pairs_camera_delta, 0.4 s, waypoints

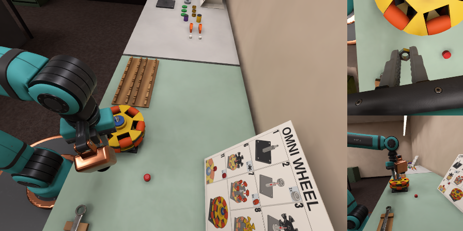R -204 81 493, -5 60 80, 94 -24 24, 16. Camera 581, 5 -60 -80

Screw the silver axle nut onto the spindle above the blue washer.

position x=+1 y=-13 z=-3 rotation rx=+1.0 ry=-12.7 rz=-16.8 grip=-16
